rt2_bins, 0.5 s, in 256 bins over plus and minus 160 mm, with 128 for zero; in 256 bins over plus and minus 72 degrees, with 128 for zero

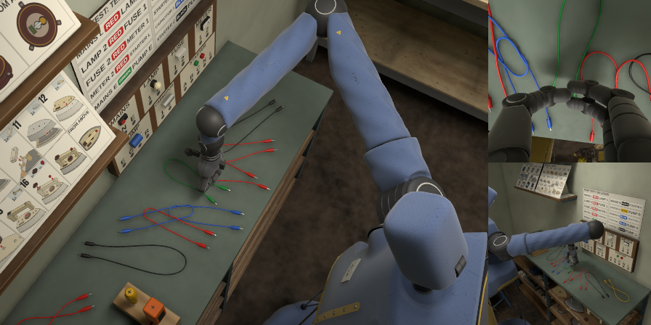R 633 -292 57, 0 1 -100, -2 -100 -1, 0, tips 0 -9 158, 15 5 159, -15 5 159. Base. Camera 353 367 1489, 12 -47 -87, -92 -37 7

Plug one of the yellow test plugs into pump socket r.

0 132 112 142 129 128 114 233 128 119 129 128 139 129 128 139 129 128 128 128
